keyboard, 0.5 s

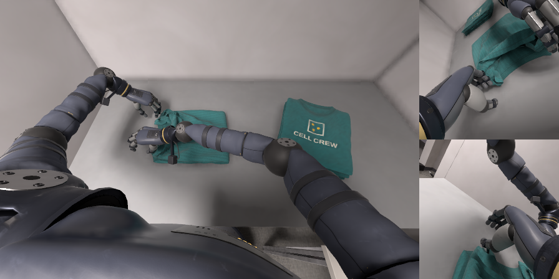R -271 553 306, -51 86 2, -86 -51 4, 36, tips 15 22 124, 21 72 125, 4 73 125, -13 72 122, -28 74 110. L -277 563 499, 5 100 0, -100 5 0, 36, tips 15 -21 125, 21 -72 125, 4 -72 125, -13 -73 121, -27 -74 109. Base. Head 17 57. Camera 602, 0 84 54, 100 0 0

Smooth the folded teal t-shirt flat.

R> d1 r22 w3 l1 x8 thumb 0 5 0 index 0 -5 0 middle 0 -2 0 L> a10 r24 s3 j1 x11 thumb 0 -8 -2 index 0 3 0 middle 0 2 0 ring 0 1 0 little 0 3 0
